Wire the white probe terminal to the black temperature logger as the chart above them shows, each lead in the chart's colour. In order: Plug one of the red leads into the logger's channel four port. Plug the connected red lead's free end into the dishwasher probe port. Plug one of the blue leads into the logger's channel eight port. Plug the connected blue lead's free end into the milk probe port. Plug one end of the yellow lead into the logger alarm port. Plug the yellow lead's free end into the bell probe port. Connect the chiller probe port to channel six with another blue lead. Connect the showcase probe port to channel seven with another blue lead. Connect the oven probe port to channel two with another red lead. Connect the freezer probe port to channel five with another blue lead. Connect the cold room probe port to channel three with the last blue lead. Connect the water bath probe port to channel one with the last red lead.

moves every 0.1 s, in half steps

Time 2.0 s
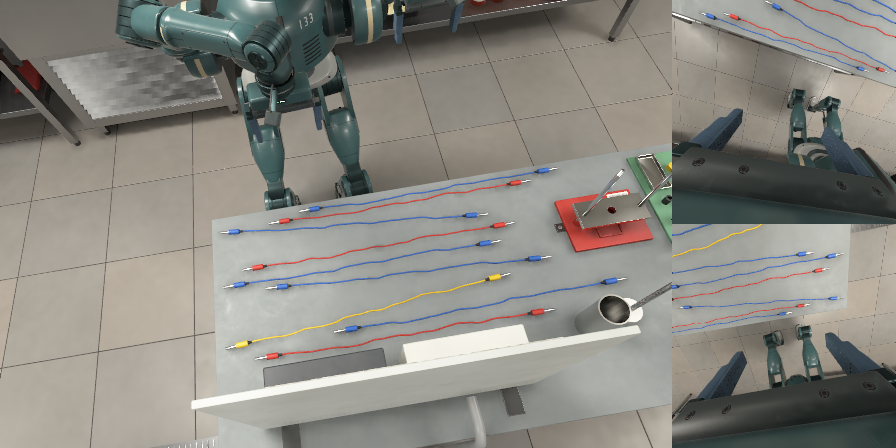C564 R463684397500600500402500478110e398642432 L536677453500600499402500479110e557643523

hold
B502502502
B509508508
B518516516
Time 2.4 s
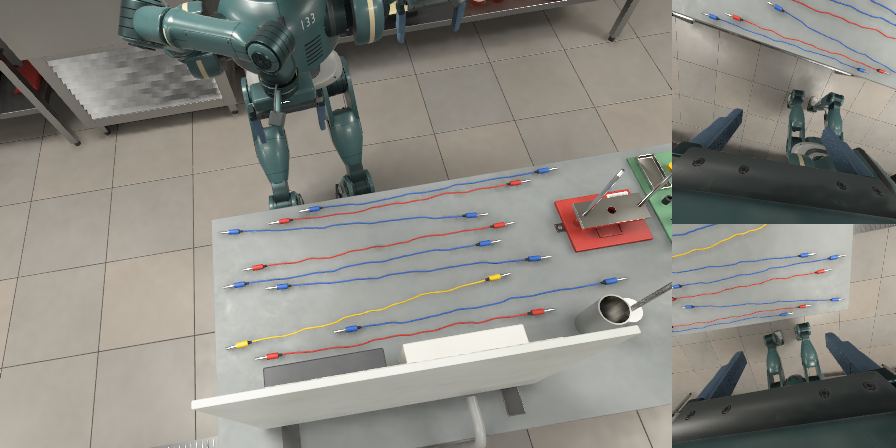C564 R467684396500600500403500477110e401642431 L538677453500600499403500478110e558643523

B526523523
B532529529
B536534533
B537535534
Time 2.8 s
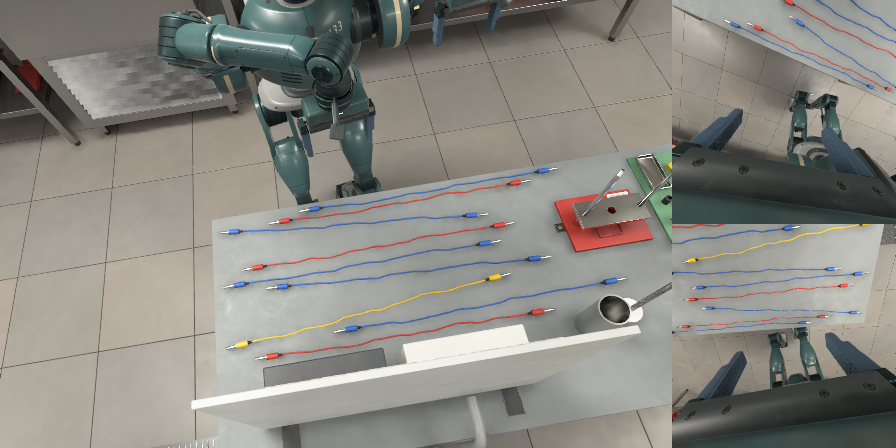C564 R492684387500600500405500469110e421642418 L558677451500600499405500469110e571643522

B536534533
B533530531
B528525526
B521519519
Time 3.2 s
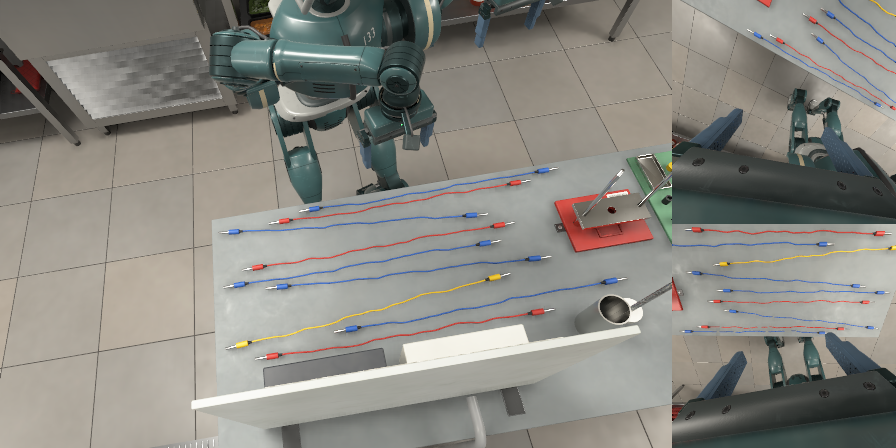C564 R518684381500600500408500461110e445642405 L578677450500600499408499461110e585643522

B512511511
hold
hold
hold
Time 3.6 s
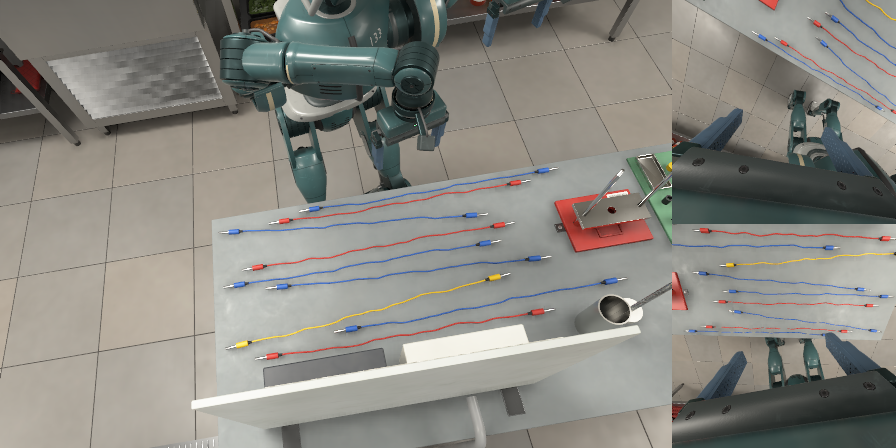C564 R521684381500600500409500460110e451642402 L580677450500600499408500460110e588643522

hold
hold
hold
hold
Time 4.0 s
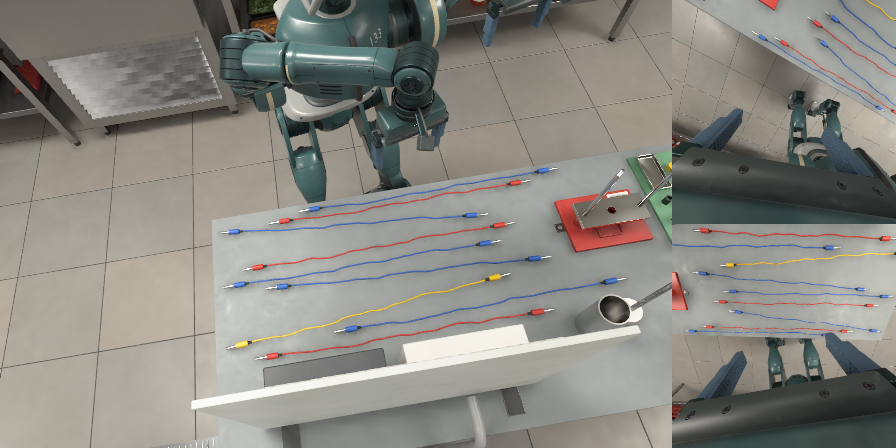C564 R521684381500600500409500460110e450642402 L580677450500600499408500460110e588643522

R500504500 L500504500
R500514500e500514500 L500514500e500514500
R500532500e500532500 L500530500e500532500
R500546500e500544500 L500546500e500544500
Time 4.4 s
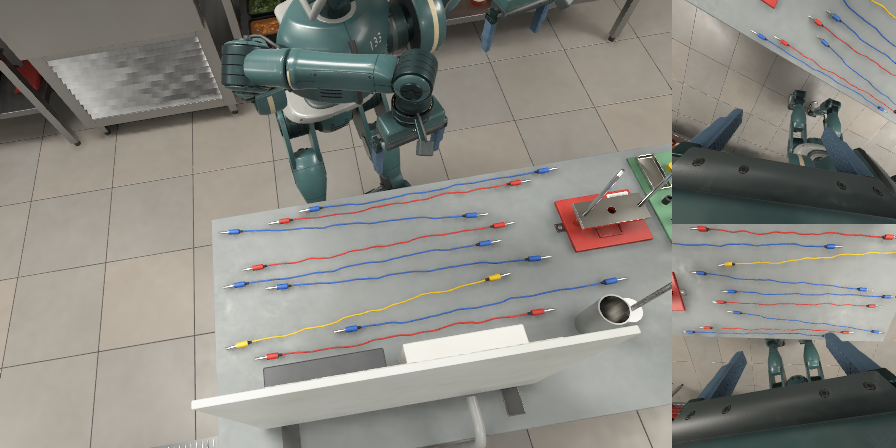C564 R521689381500600500409500460110e450645402 L580682450500600499408500460110e588646522

R500550500e499546498 L502552499e503546501
R500548500e499544498 L500550500e503546501
R500540500e500542500 L500538500e500542500
R500524500e502534503 L500522500e495530499
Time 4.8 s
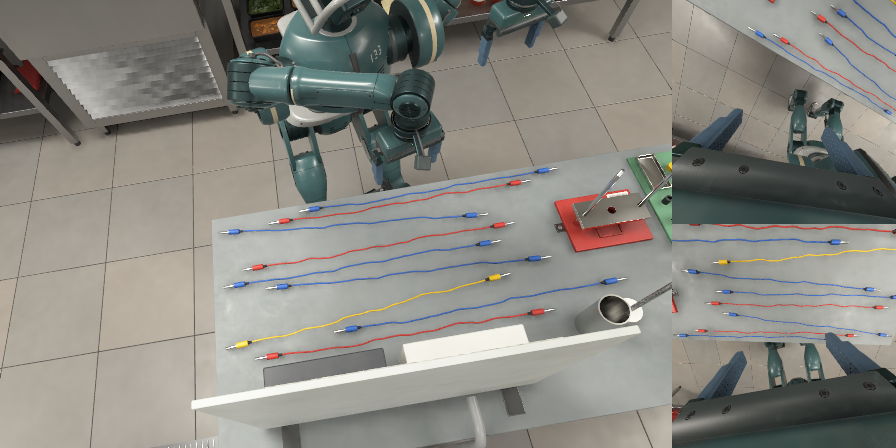C564 R521698381500600500408500460110e450655402 L581691450500600499408500460110e588656523

R500508500 Le496514498
hold
hold
hold
L500502500
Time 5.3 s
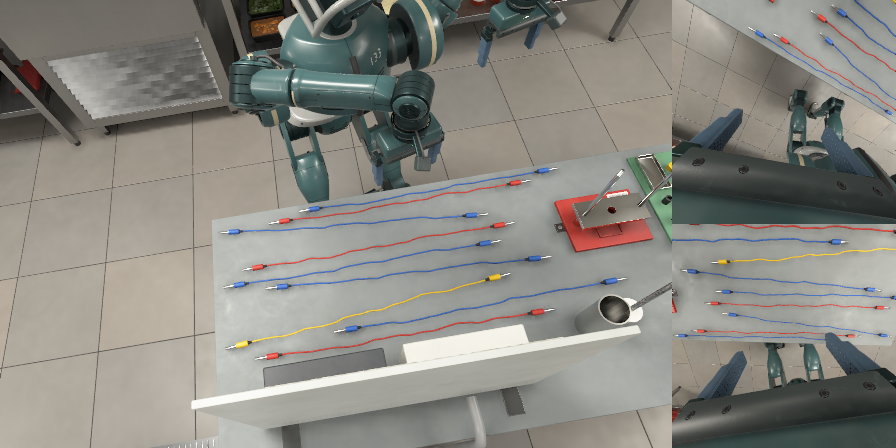C564 R521698381500600500409500460110e450657402 L581691450500600499408500460110e588657522

R493506492499504498496
R484518481496514498500
R471528466494524497490
R460538456491530496500
